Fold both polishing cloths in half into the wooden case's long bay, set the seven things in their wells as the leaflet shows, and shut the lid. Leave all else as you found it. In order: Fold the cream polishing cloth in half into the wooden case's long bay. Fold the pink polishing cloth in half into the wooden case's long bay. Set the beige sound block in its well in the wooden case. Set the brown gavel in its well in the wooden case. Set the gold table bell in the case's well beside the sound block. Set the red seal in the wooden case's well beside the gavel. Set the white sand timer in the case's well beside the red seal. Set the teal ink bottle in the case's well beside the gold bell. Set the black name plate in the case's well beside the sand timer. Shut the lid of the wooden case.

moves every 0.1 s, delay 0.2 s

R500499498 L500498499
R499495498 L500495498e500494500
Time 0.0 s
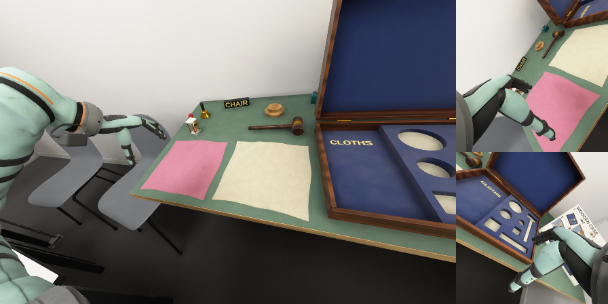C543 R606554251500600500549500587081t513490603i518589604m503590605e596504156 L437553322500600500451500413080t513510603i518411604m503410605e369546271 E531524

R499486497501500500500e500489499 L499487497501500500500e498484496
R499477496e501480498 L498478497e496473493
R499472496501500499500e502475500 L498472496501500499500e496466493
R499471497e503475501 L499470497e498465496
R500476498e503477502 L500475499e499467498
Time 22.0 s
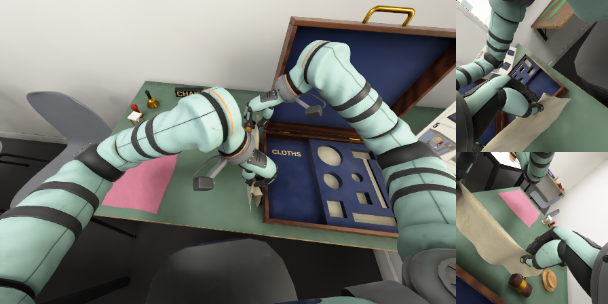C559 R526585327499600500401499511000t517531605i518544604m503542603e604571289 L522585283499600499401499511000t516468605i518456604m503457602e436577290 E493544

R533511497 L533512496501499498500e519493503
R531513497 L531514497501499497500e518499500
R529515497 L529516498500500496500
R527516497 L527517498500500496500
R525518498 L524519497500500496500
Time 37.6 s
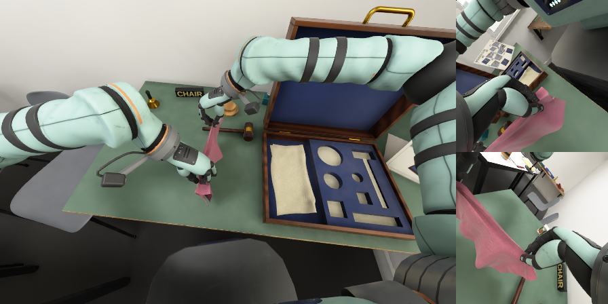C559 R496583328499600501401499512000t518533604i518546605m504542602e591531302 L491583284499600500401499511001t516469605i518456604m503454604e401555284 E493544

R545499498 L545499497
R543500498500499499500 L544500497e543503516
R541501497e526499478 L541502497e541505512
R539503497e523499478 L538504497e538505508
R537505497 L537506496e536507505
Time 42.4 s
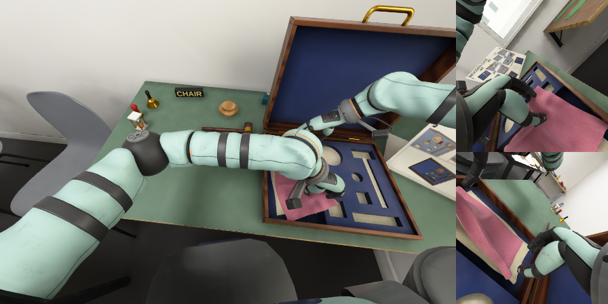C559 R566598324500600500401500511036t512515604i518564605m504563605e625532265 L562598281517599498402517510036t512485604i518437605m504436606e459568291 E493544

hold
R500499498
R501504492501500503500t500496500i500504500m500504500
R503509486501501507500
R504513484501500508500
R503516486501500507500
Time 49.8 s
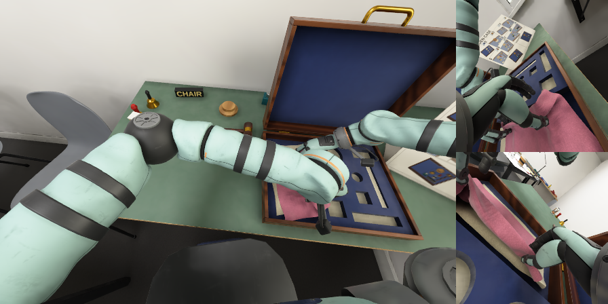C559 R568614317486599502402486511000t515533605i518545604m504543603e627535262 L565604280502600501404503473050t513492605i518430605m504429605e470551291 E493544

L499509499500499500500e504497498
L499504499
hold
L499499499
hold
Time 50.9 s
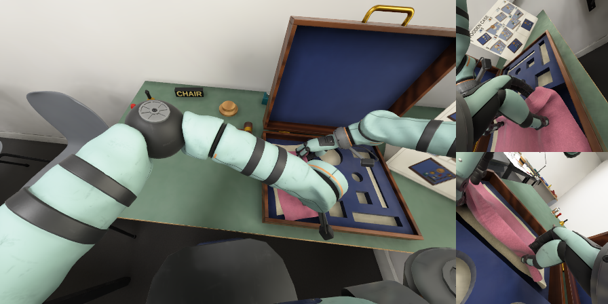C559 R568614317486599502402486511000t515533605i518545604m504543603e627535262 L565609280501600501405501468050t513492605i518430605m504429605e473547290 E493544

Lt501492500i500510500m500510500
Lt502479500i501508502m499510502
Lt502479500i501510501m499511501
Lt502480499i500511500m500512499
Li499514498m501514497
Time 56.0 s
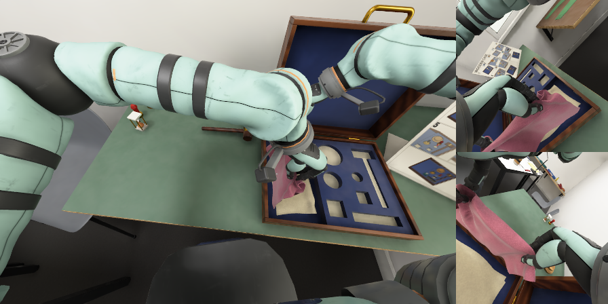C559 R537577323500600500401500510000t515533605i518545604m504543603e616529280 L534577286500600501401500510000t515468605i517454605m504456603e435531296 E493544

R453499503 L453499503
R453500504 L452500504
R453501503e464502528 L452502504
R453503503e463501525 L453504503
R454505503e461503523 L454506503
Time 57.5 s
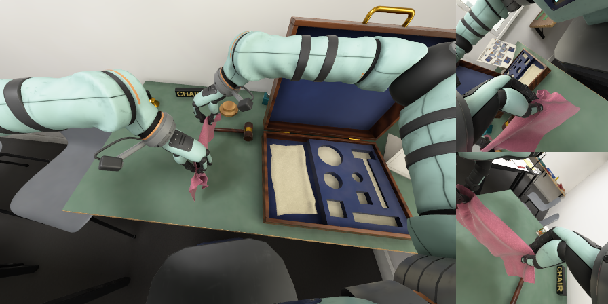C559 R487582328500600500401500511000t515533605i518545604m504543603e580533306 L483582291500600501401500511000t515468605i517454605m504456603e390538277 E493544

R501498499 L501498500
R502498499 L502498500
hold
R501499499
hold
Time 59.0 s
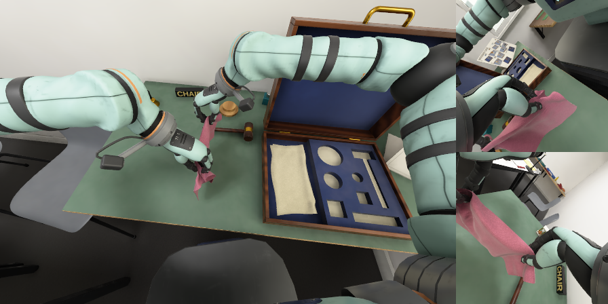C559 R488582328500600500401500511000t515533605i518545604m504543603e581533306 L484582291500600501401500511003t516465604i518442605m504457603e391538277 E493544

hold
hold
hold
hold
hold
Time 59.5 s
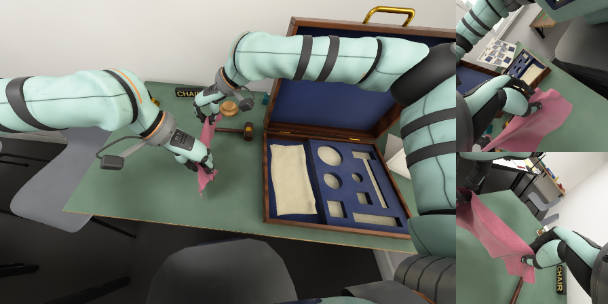C559 R488582328500600500401500511000t515533605i518545604m504543603e581533306 L484582291500600501401500511007t516464604i518432605m504457603e391538277 E493544

hold
hold
hold
hold
hold
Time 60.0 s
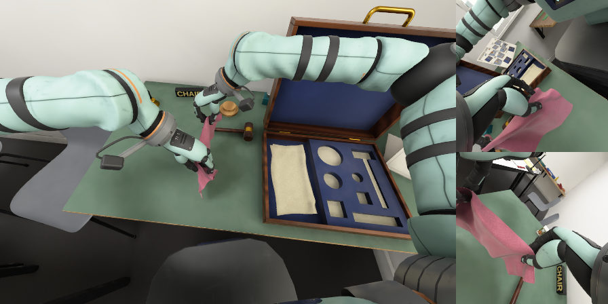C559 R488582328500600500401500511000t515533605i518545604m504543603e581533306 L484582291500600501401500511007t516464604i518432605m504457603e391538277 E493544

hold
hold
hold
hold
hold
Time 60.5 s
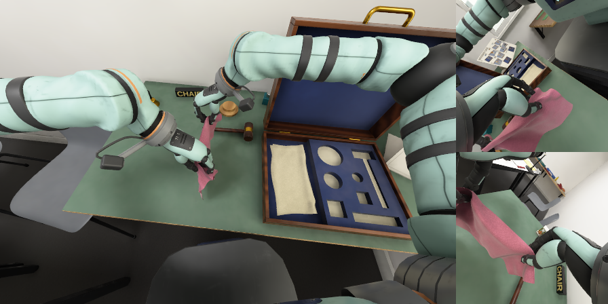C559 R488582328500600500401500511000t515533605i518545604m504543603e581533306 L484582291500600501401500511007t516464604i518432605m504457603e391538277 E493544

L500499498500506500500
L500499498500512500500
L501499498500515500500
L501499499500517500500
L500498499500518500500
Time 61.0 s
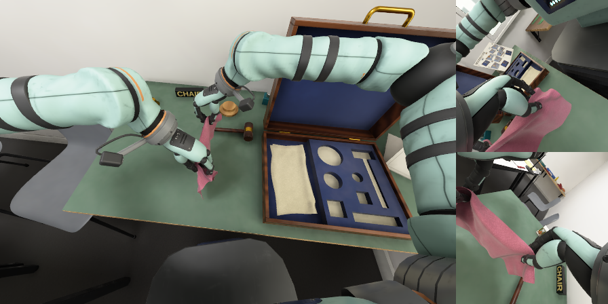C559 R488582329500600500401500511000t515533605i518545604m504543603e581533306 L484582291500600501403500522007t516464604i518432605m504457603e392540279 E493544

L500498498500517500500
L500499498500517500500
L500499498500517500500
L501499498500518501500
L501498498500518501500
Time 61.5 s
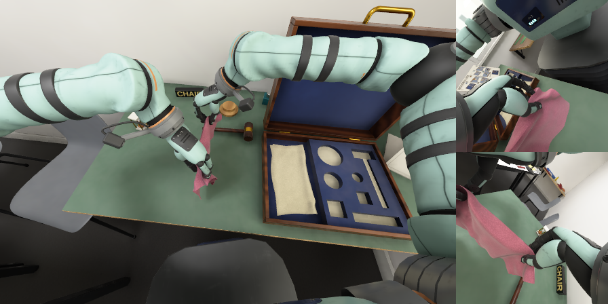C559 R488582328500600500401500511000t515533605i518545604m504543603e581533306 L484582291501600500415500553007t516464604i518432605m504457603e397543283 E493544

L500498498500517500500
L500499498500517500500
L500499499501517500500
L500499499501516500500
L500499498500513501500
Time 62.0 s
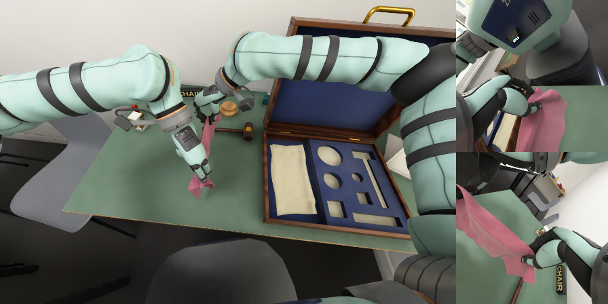C559 R488582328500600500401500511000t515533605i518545604m504543603e581533306 L484582290500600500438500578007t516464604i518432605m504457603e404544287 E493544

L500498499500508501500
L500498499500504500500
hold
hold
hold
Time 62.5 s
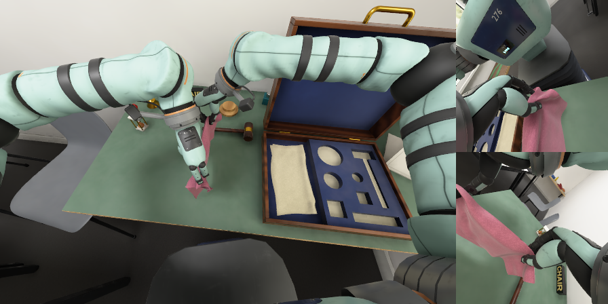C559 R488582328500600500401500511000t515533605i518545604m504543603e581533306 L484582290500600500452500588007t516464604i518432605m504457603e407543289 E493544

hold
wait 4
R489496497 L489497497500499500500
R477495496 L478495495500498500500
R468496495 L469496494500498500500
R465498495 L465499495500498500500
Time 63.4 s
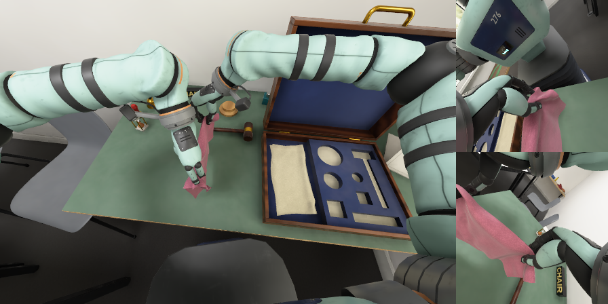C559 R483581328500600500401500511000t515533605i518545604m504543603e576532307 L479581289500600500450500587007t516464604i518432605m504457603e402543286 E493544

R465503495500500500500 L465504495500498500500
R469510495 L469509495500497500500e475501479
R482519496e481509503 L482518496500497501500
R497525497 L497526497500498501500
R510528497 L509529498500498501500
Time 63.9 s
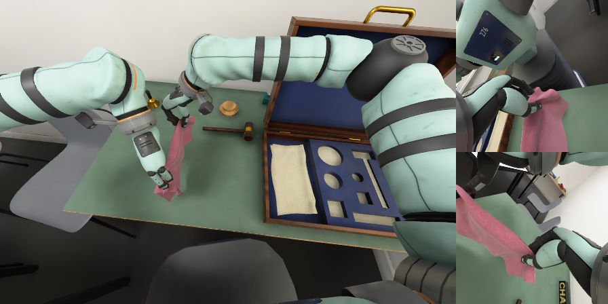C559 R467586326501600500401501510000t515533605i518545604m504543603e562534310 L463586287501600501446500584007t516464604i518432605m504457603e389543276 E493544

R517530497 L517529498500497500500
R522529497 L522528497500494500500
R525526496 L525526496500491500500
R527522496 L527523496501489500500
R530520496 L530520496501489500500
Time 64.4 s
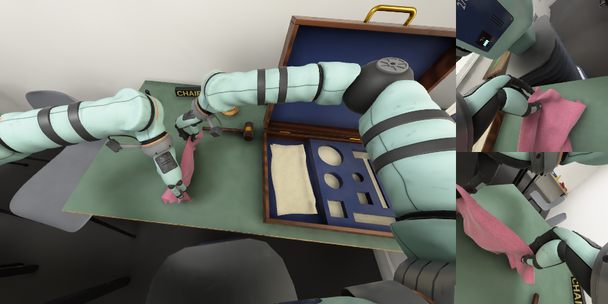C559 R476602325500600500401500511000t515533605i518545604m504543603e569542310 L471602286500600500439500579007t516464604i518432605m504457603e393556278 E493544

R532518495 L532517496500490500500
R533516495 L533515496500490499500
R533513496 L534512495501490499500
R534510496 L535510495501491500500
R534508495 L534508495500492500500
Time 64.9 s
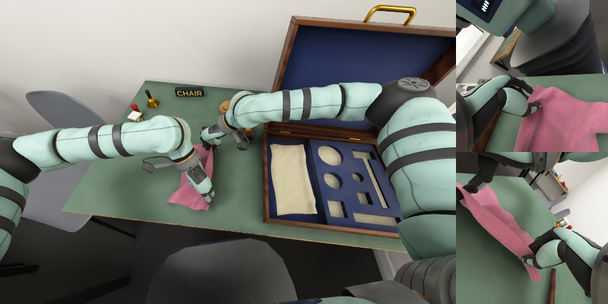C559 R493612323500600500401500511000t515533605i518545604m504543603e584548306 L488612284500600500425500566007t516464604i518432605m504457603e403565283 E493544

R531506495 L532505496500492499500
R523503497 L524502497501494499500
R515501498e509497495 L515501498
R507500498 L507500498500498499500
hold
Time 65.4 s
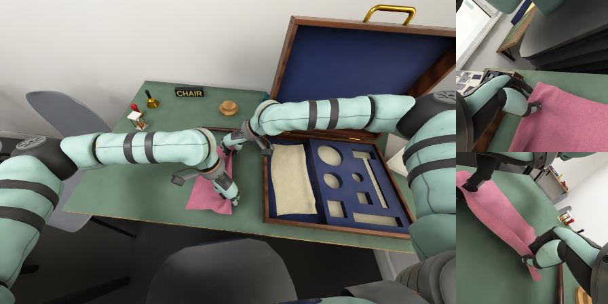C559 R507615321500600500401500511000t515533605i518545604m504543603e596548300 L503616283500600500418499557007t516464604i518432605m504457603e414569288 E493544

R499498499
hold
hold
hold
R499499499
hold
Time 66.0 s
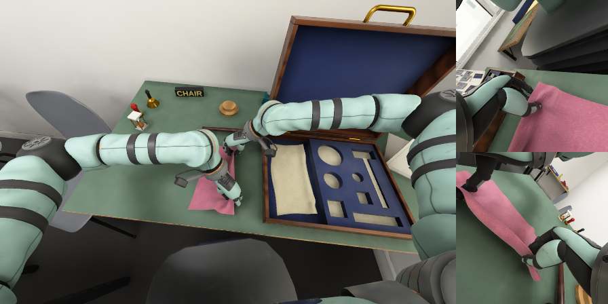C559 R507616321500600500401500511000t515533605i518545604m504543603e597547300 L503616283500600500417500556007t516464604i518432605m504457603e414570287 E493544

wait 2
L500498499t496517501i500510500m500482503
L500497499t496526500i500504500m500477502
Lt497523500i500499500m500478501
L499497499t500512500m500489500
Lt501503500m500496500
L500497499
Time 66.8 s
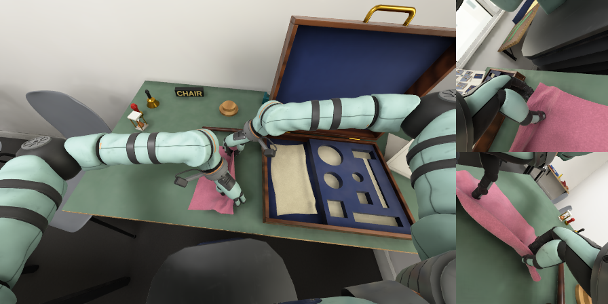C559 R507616321500600500401500511000t515533605i518545604m504543603e596547300 L504616283500600500417500556040t512487604i518435605m504435605e414569288 E493544

L500493499500496500500t500499500m500501500
L499488500499491499500
L498487501499485497500
L498488500499480496500
L498490500498477495500
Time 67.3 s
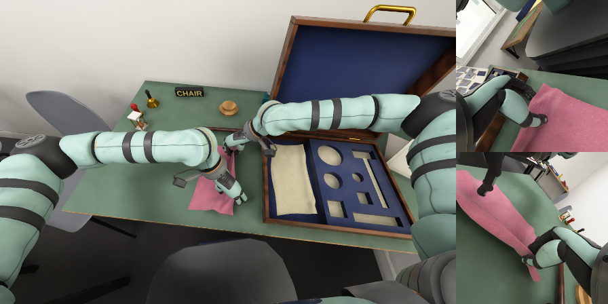C559 R507616321500600500401500511000t515533605i518545604m504543603e596547300 L503612283501600499412502548042t513488604i518434605m504433605e411567287 E493544

L498493500498478495500
L498496500499484496500
L499498499500490498500
L500499499500495499500
hold
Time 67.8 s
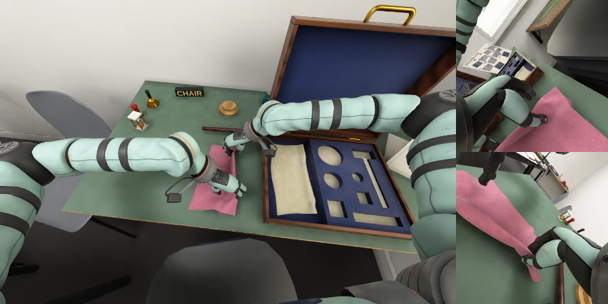C559 R507616321500600500401500511000t515533605i518545604m504543603e597547300 L503609283510600499401510513042t513488604i518434605m504434605e404569283 E493544

hold
hold
hold
L490497497501500501500t500497500i500503500m500502500
L479495495501500502500t500495500m500501500
L471495493500500503500t501486498i500509499m500504499
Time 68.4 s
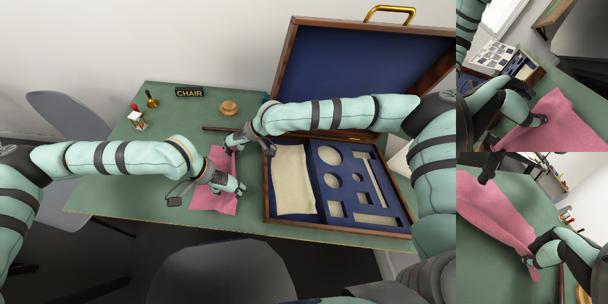C559 R507616321500600500401500511000t515533605i518545604m504543603e596547300 L501609283510600499401510511041t513488604i518434605m504434605e402568282 E493544

L468497493500500504500t500498500i500502500m500501500
L469500493501500505500t500503500i500498500
L471503494501500506500m500500501
L479505496500500505500i500498500
L488505497
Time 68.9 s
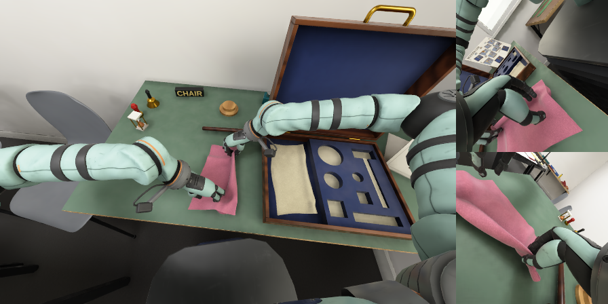C559 R507616321500600500401500511000t515533605i518545604m504543603e597548300 L485608280502600501401502510035t513484604i518437605m504436605e389562274 E493544

L495503498500501501500
hold
hold
hold
L500508499
L500517500500499500500
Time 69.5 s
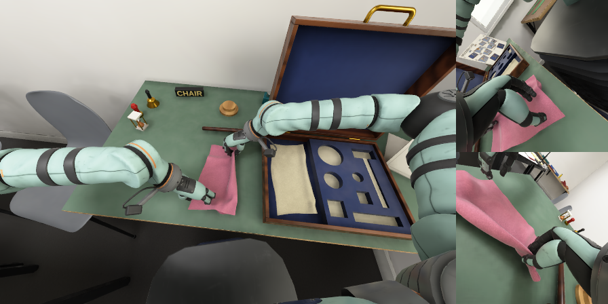C559 R507616321500600500401500511000t515533605i518545604m504543603e596547300 L481610280500600501401500511036t513485604i518436605m504436605e387562272 E493544

L501517500
L501514499500500500500
L500511498
L500508499
hold
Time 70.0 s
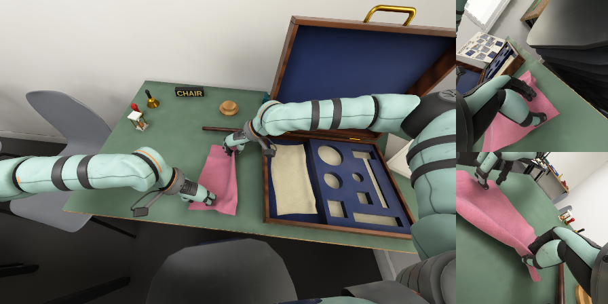C559 R507616321500600500401500511000t515533605i518545604m504543603e597547300 L482618280500600500401500511036t513485604i518436605m504436605e388568270 E493544

L499504499
Lm500499501
hold
Lt500495500i500506500m500506500
Lt501485501i501508501m500511500
Lt501483500i501508501
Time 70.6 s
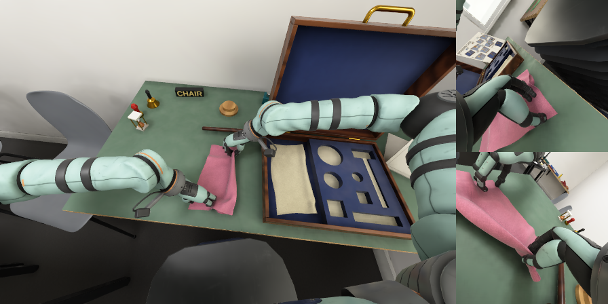C559 R507616322500600500401500511000t515533605i518545604m504543603e596548300 L482619280501600500401501511036t513486604i517437605m503437605e388568270 E493544

Lt502480499i501510500m500511499
Lt502480497i500513498m500512497
Lt502481497
Li499514498
Li499513497
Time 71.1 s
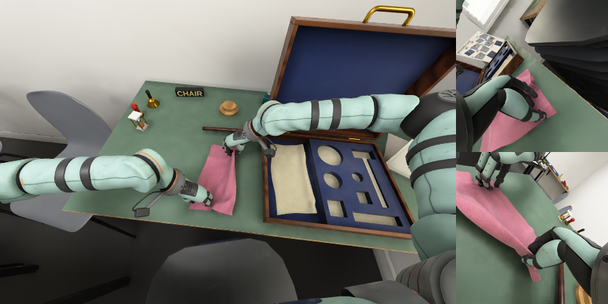C559 R507616322500600500401500511000t515533605i518545604m504543603e596548301 L482619280500600500401500510020t513481607i519442607m503455603e388567271 E493544

Li499508498
hold
hold
hold
L500505499
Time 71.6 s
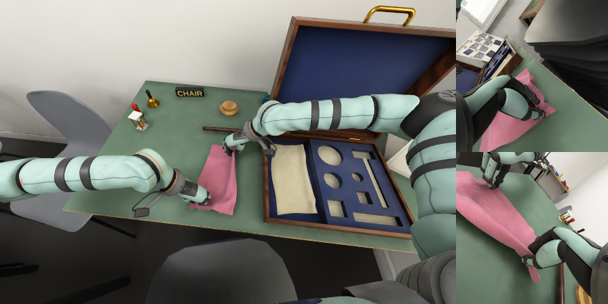C559 R507616322500600500401500511000t515533605i518545604m504543603e597548301 L481619280499600501401499510008t513479607i517458603m503458602e388567271 E493544

L497504500
L496503500
L497503499
L499503499
hold
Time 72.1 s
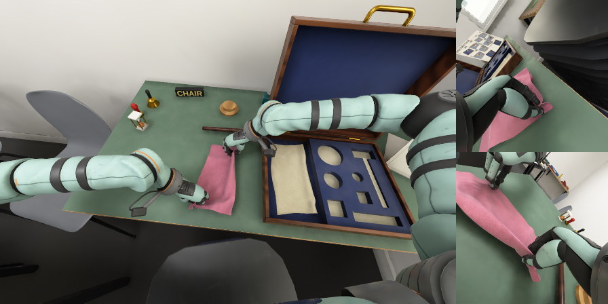C559 R507616322500600500401500511000t515533605i518545604m504543603e597548300 L479619280499600501401499511002t513472606i517457604m503458602e386566269 E493544

hold
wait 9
L500501499
L500500499
L501499499
L501497498
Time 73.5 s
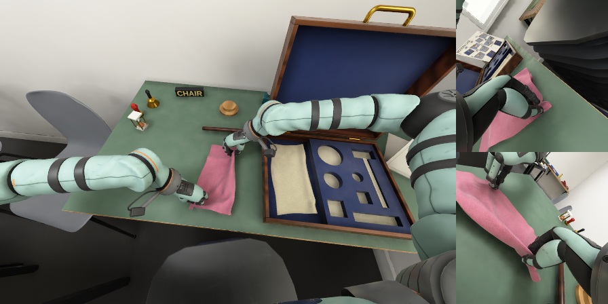C559 R507616321500600500401500511000t515533605i518545604m504543603e597548300 L479619280500600500401500511001t514471605i517456604m503458602e386566269 E493544

L501496498
L501494499
L502490499
L503485499
L506482499
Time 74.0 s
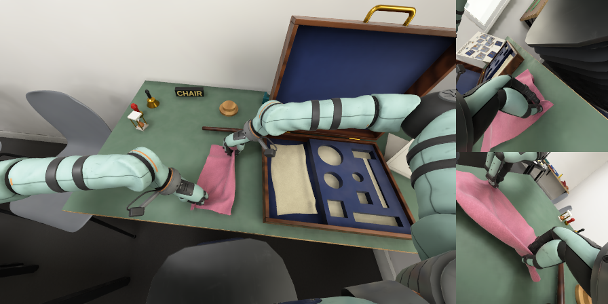C559 R507615321500600500401500511000t515533605i518545604m504543603e597547300 L480616280500600500401500511000t514469605i517456604m503458602e386565269 E493544

L509481499
L509483499
L507487499
L504493499
hold
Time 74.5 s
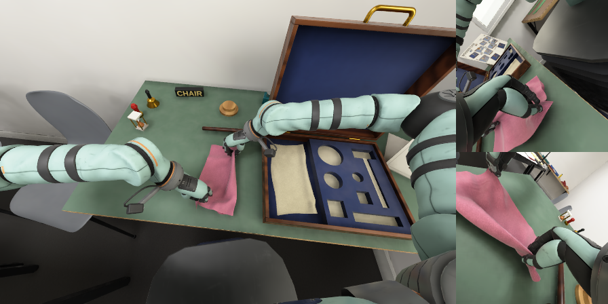C559 R507616321500600500401500511000t515533605i518545604m504543603e596547300 L483608280500600500401500511000t514469605i517456604m503458602e389560274 E493544

hold
L505491499
L510484499
L514482499
L516482499
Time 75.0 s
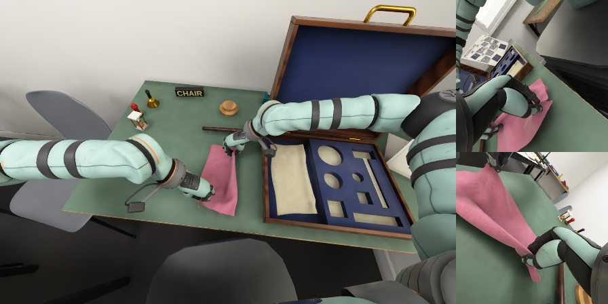C559 R507616321500600500401500511000t515533605i518545604m504543603e597547300 L486604280500600500401500511000t514469605i517456604m503458602e391558276 E493544

L517484500
L517485499
L518487499
L519489499
L517491499
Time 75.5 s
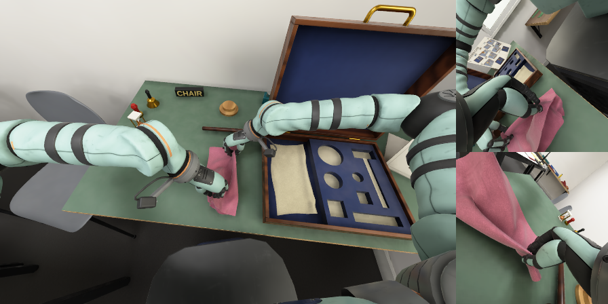C559 R507616321500600500401500511000t515533605i518545604m504543603e596547300 L495596280500600500401500511000t514469605i517456604m503458602e400553284 E493544

L513493499
L507496499
hold
hold
hold
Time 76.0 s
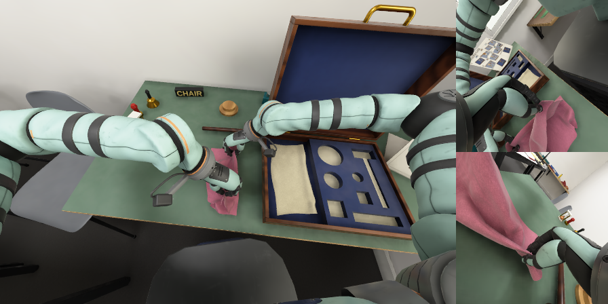C559 R507616321500600500401500511000t515533605i518545604m504543603e596547300 L501594280500600500401500511000t514469605i517456604m503458602e405551288 E493544

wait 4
R500497499 L508495498
R501497499 L517491497
R502497498 L521491496
R503496498 L523493496
R502496499 L523496496
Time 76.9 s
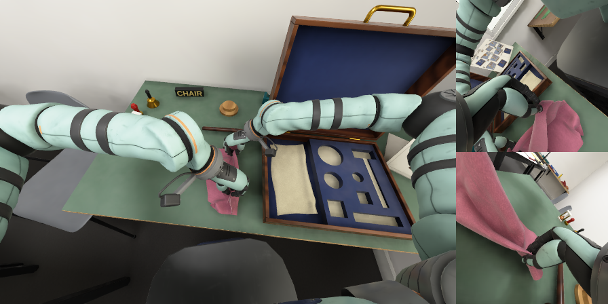C559 R508615321500600500401500511000t515533605i518545604m504543603e597547300 L507591280500600500401500511000t514469605i517456604m503458602e412550291 E493544

R502496498 L523499496
R502496498 L522504496e523509506
R502496498 L520507496
R502497499 L515508496
R501497499 L510507496
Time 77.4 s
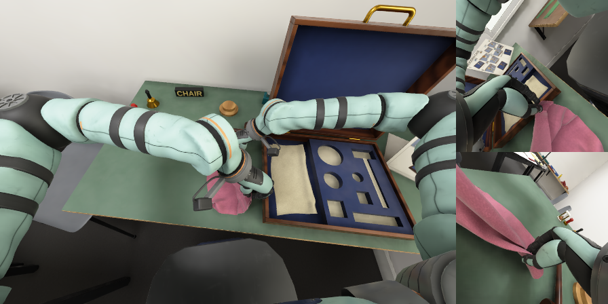C559 R509614321500600500401500511000t515533605i518545604m504543603e598546299 L519593278499600500401499511000t514469605i517456604m503458602e425551295 E493544

hold
L500500499
L499499499
hold
hold
hold
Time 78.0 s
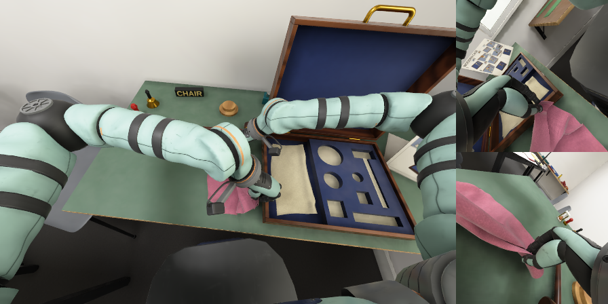C559 R510613321500600500401500511000t515533605i518545604m504543603e598546299 L522595277500600500401500511000t514469605i517456604m503458602e427553295 E493544

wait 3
L491504498
R500500499 L484509497
L479509497
R499500499 L476507498
L475506498
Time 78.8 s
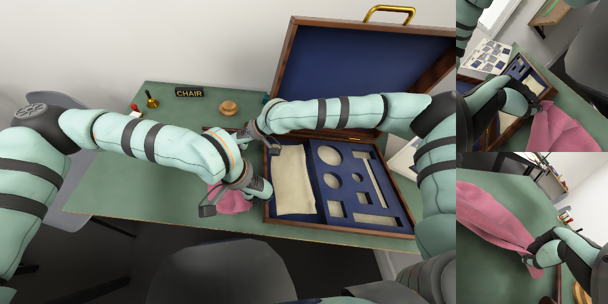C559 R510614321500600500401500511000t515533605i518545604m504543603e599546299 L516598277500600500401500511000t514469605i517456604m503458602e421556294 E493544

R499500499 L475505499
L475505499
L476506499
R500499499 L476507499
R500500499 L476508500
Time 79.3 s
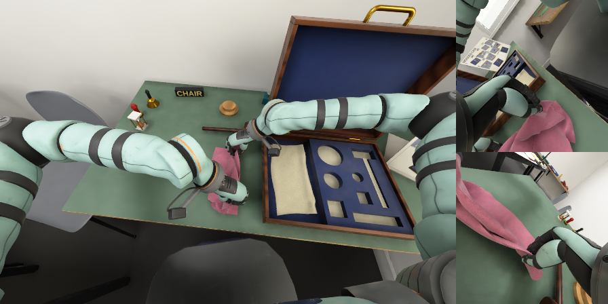C559 R510614321500600500401500511000t515533605i518545604m504543603e598546299 L503602277500600500401500511000t514469605i517456604m503458602e407558288 E493544

L477510500
R499500499 L479512500
R499500500 L482515500
R500500500 L485517500
R500500499 L491515499
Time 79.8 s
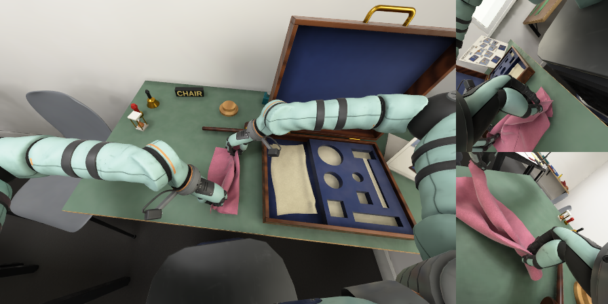C559 R510615321500600500401500511000t515533605i518545604m504543603e598547299 L491609277500600500401500511000t514469605i517456604m503458602e395561279 E493544

L496511499
L499506499
hold
hold
hold
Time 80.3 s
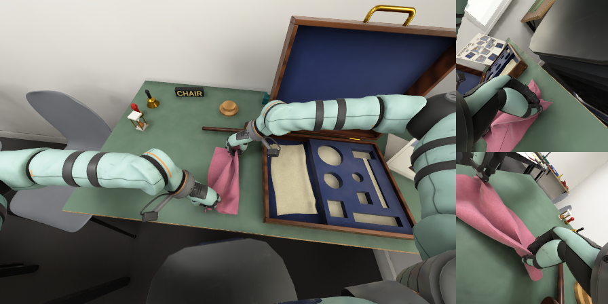C559 R510615321500600500401500511000t515533605i518545604m504543603e598547299 L488615277500600500401500511000t514469605i517456604m503458602e393564277 E493544

hold
hold
L501498500
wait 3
L495497497
L489496495
L486498496
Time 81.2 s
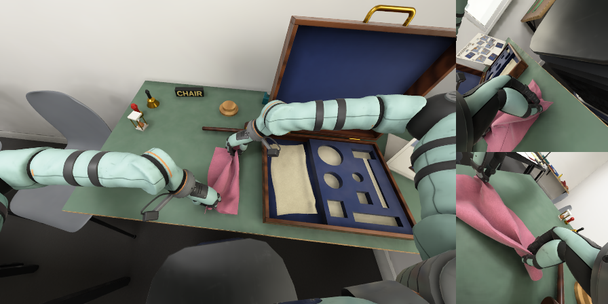C559 R510615321500600500401500511000t515533605i518545604m504543603e598547299 L488614278500600500401500511000t514469605i517456604m503458602e393564276 E493544

L486501498
L489503499
L493504499
hold
hold
